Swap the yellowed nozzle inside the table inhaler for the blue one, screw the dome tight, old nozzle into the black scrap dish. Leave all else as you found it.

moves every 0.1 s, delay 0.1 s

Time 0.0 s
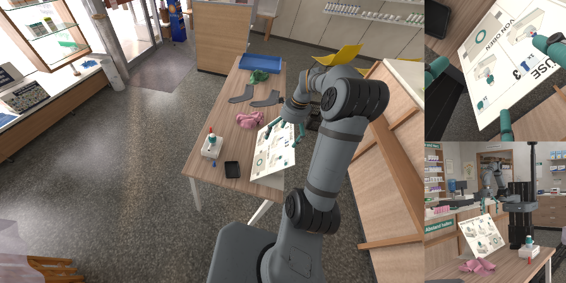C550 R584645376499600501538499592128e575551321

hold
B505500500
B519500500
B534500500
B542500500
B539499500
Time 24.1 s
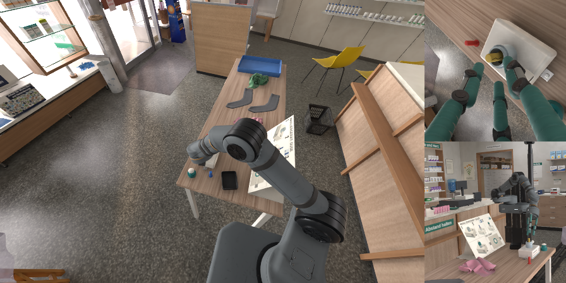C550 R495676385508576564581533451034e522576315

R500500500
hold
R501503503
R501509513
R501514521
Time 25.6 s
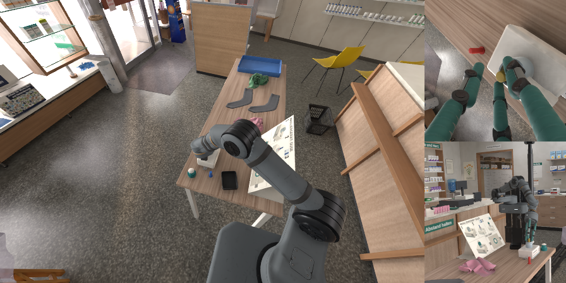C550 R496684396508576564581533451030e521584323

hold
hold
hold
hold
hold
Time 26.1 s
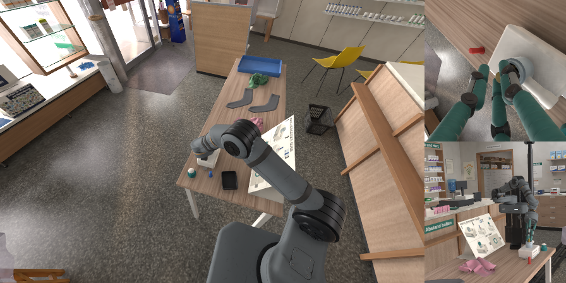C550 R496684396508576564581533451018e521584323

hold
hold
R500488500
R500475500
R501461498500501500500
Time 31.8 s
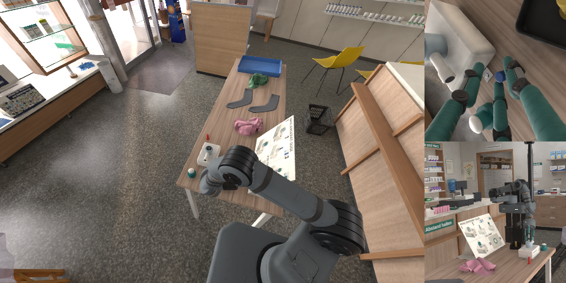C550 R499704363499577563587532463034e518592306

R500500500500500500474
hold
hold
hold
hold
hold
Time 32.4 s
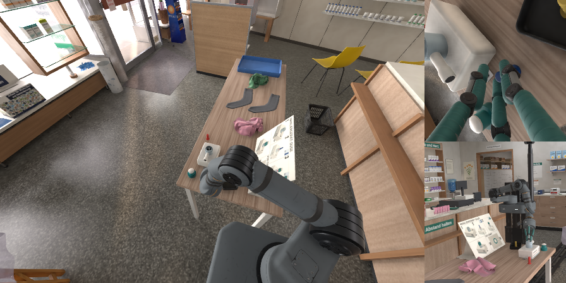C550 R499704363499577563587532463019e518592306

hold
hold
hold
hold
R500486500
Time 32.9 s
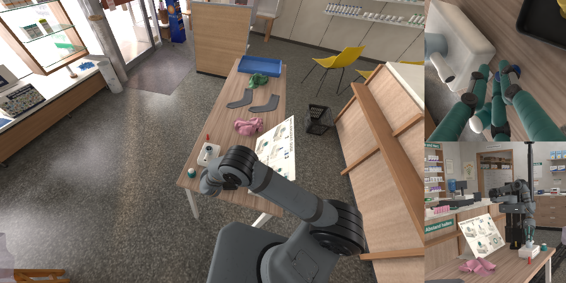C550 R499704363499577563587532463018e518592306

R500472502500501500500
R501461506500503500500
R500457512500504500500
R498458522500505499500
R497463532500505499500
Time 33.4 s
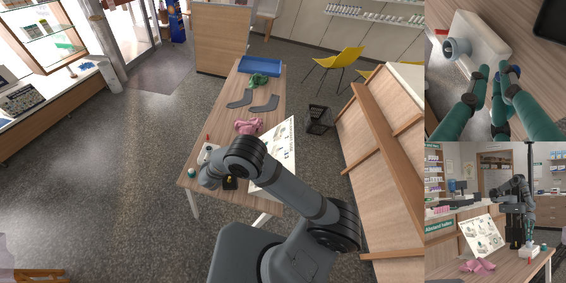C550 R499687367501577563585532459018e522576308

R496472541500505500500
R497481545500505500500
R497489544501504500500
R496496539502503500500
R497501530
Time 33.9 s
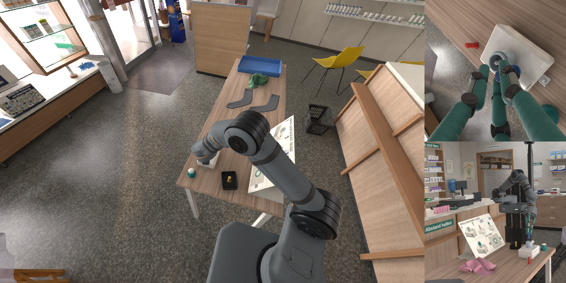C550 R497675388507578562582531452018e521573320

R498503520501501500500
R499502510
R500500503
hold
hold
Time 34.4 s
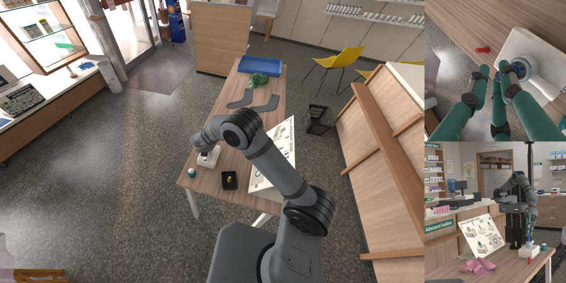C550 R497676396508577563581532451018e520575324

R500501500
R500502500
R500504500
R500505500
R500505500
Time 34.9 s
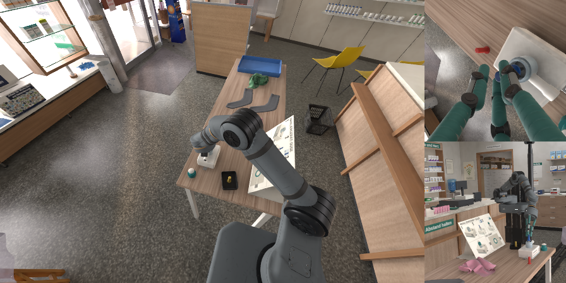C550 R497677396508577563581532451018e520576324

R500505500
R500505500
R500505500
R500505500
R500506500
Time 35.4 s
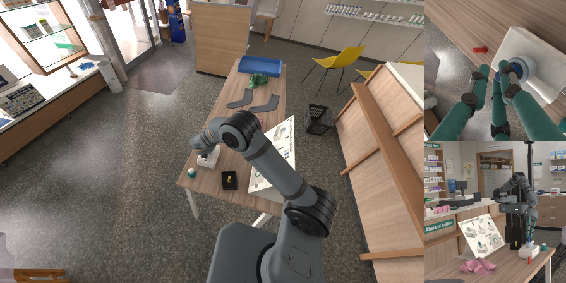C550 R497680396508577563581532451018e519578325

R500506500
R500505500
R500504500
R500505500
R500506500
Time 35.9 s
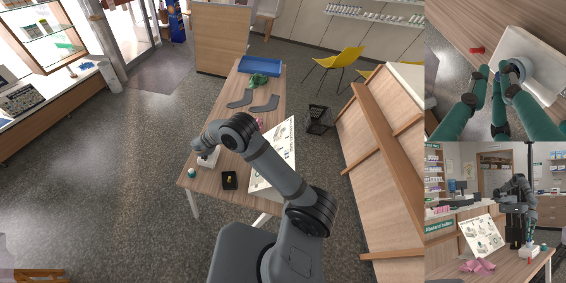C550 R497683396508577563581532451018e519580325

R500506500
R500505499
R500500500
R500500500
hold
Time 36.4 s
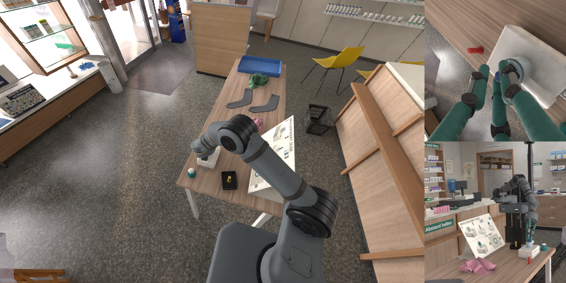C550 R496684396508577563581532451018e518581325

hold
hold
hold
R500500500500500500516
hold
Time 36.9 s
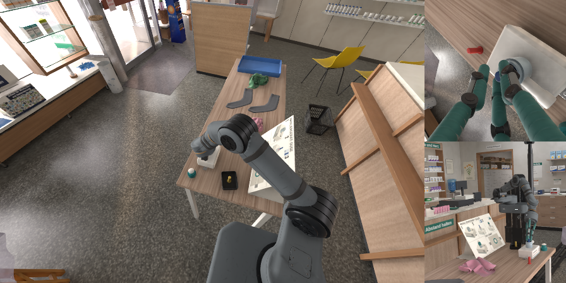C550 R497684396508577563581532451018e519581325

hold
hold
hold
R499492499
R499480498498500500524
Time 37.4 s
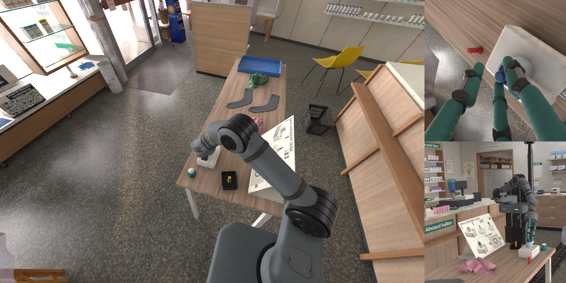C550 R497684396508577563581532451034e519580325

R494479492495500500500
R487490484491500500500
R481503478487499501500
R477511474484499501500
R477515471482499501500
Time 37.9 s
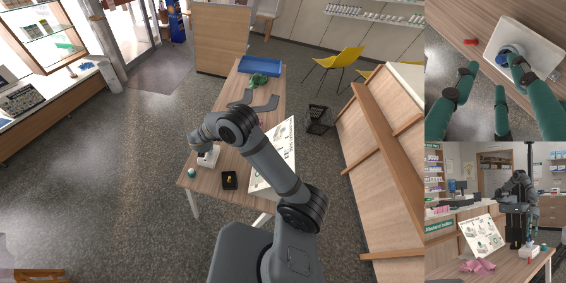C550 R491679388506586551581525447058e514571326

R477516472481498501500
R478518473481498502500
R478519473482498502500
R479519474483498502500
R480518474483498502500
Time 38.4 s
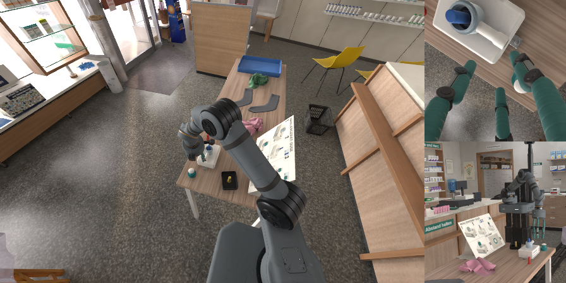C550 R478688374503598520582509444058e504573331

R482517477486499502500
R485515482489499502500
R491510489493499502500
R497504495
hold
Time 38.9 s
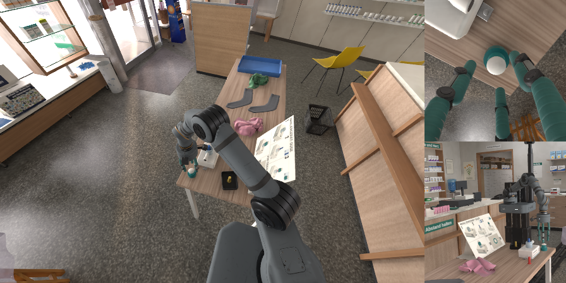C550 R471695364500600500583500445058e500580334

hold
R500502501
R500510501
R500517501
R500519501
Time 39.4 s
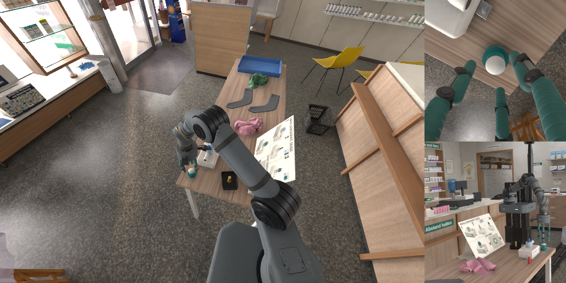C550 R471698364500600500583500445058e499583335

R500518501
R500515500
R500511500
R500506500
hold
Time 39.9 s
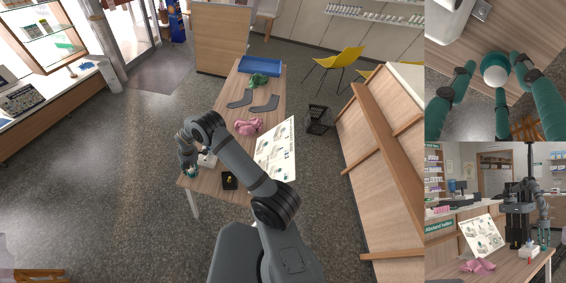C550 R471706365500600500583500445058e497588336

hold
R500499500500500500463
hold
hold
hold
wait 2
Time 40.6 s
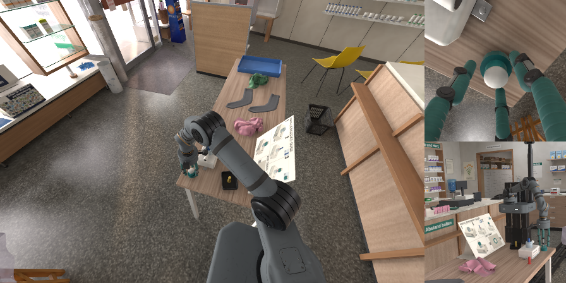C550 R471706365500600500583500445055e498587336

hold
hold
hold
hold
hold
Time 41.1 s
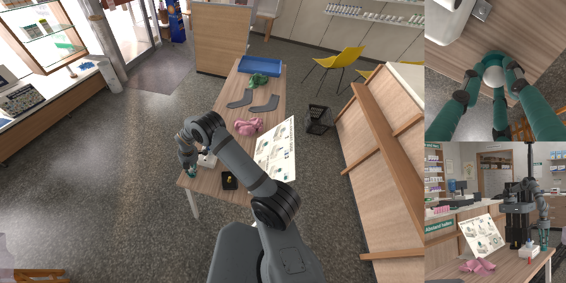C550 R471706365500600500583500445032e498587336

hold
hold
hold
R501488501500499500500
R502474502500498500500
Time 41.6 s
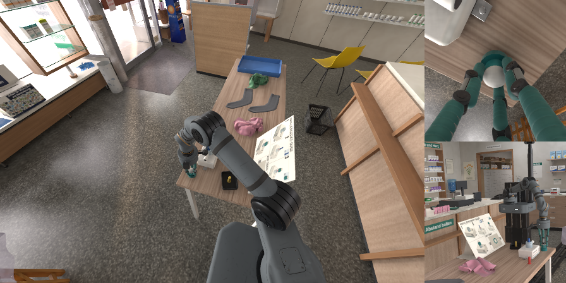C550 R471706365500600500584500445031e498586336

R506463506500496500500
R511458512500494500500
R516459519499492499500
R520462524499491499500
R523467528499491500500
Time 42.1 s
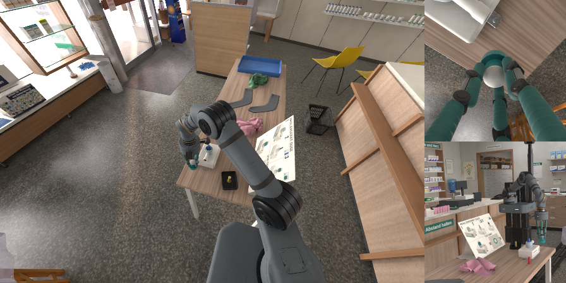C550 R476685371500600500589500454031e507574335

R525470530500492500500
R527475533500492500500
R528480534500492499500
R527488532500493499500
R523495528501494500500
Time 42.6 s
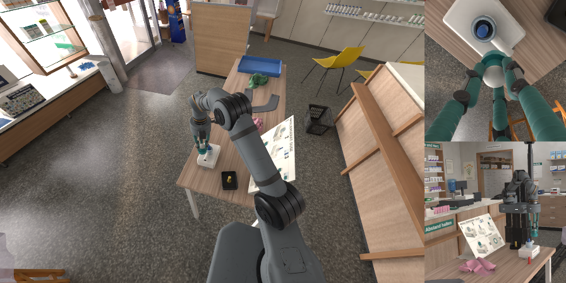C550 R490671388500600499595500469031e517574342

R516503520501496500500
R510508512501497500500
R504507505
hold
hold
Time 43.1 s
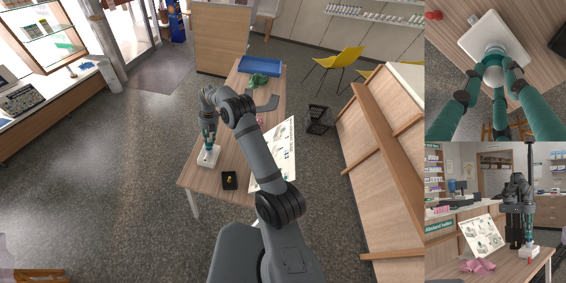C550 R497673395500600500597500474031e520578345

R499503499
R499508499
R499512499
R500514500
R500513500
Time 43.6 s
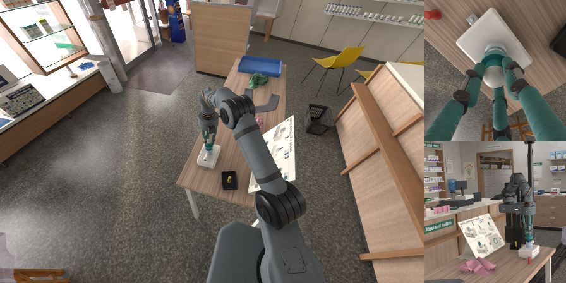C550 R496677395500600500597500474031e520580346

R500511500
R500508500
R500505500500503500500
R500502501500515500500
R500502501500530500500
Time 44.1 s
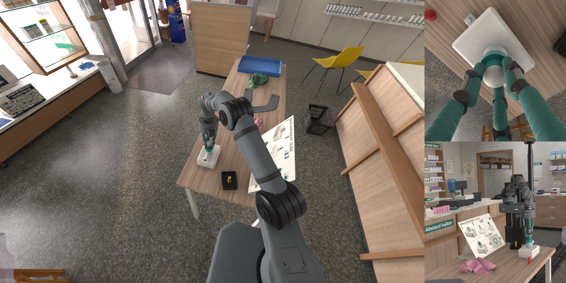C550 R496681395500600500595500470031e519582347

R500502501500542500500
R500502501500549500500
R500502501500552500500
R500502501500552500500
R500502501500553500500
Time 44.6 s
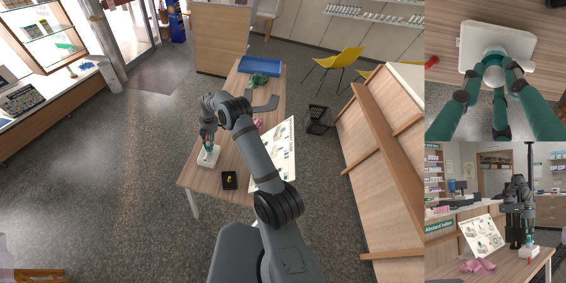C550 R496681395500600500543500409031e518581347

R500502501500553500500
R500502501500553500500
R500502501500553500500
R500502501500552500500
R500502501500552500500
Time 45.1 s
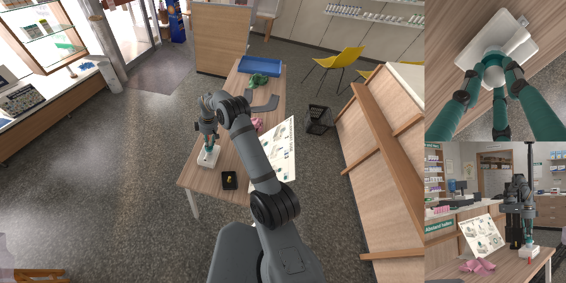C550 R496681395500600500449500414031e517580347

R500502501500553500500
R501502501500553500500
R501502501500553500500
R500502501500553500500
R500502501500553500500
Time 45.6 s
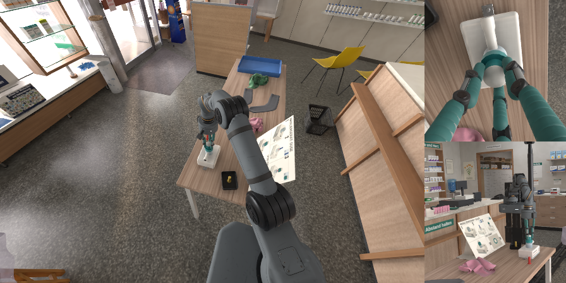C550 R497681395500600500400500494031e515580346

R501502501500552500500
R501502501500552500500
R501502501500553500500
R501502501500553500500
R501502501500553500500
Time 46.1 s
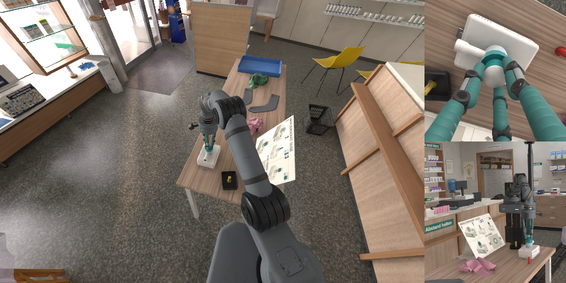C550 R496682395500600500439500579031e513580346

R501502501500553500500
R501501501500553500500
R501501501500553500500
R501501501500552500500
R501501502500552500500
